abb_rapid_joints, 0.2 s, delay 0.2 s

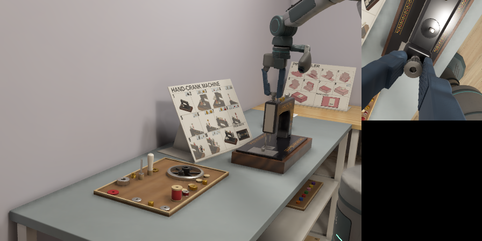R joints 60 25 92 0 63 -137, 314 -484 261, 0 1 -100, -97 22 0, 24. Torso joints 167. Base. Camera 498 1157 521, 10 -97 -23, -99 -11 5
MoveAbsJ [59.6,25.1,91.8,0.0,63.4,-136.6], vmax, fine, tool0;
g_MoveTo 23.5;
Set_torso [167.2];
Set_base [0.0,0.0,0.0];

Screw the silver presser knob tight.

MoveAbsJ [58.5,24.7,92.3,0.2,63.2,-81.6], vmax, fine, tool0;
g_MoveTo 12.8;
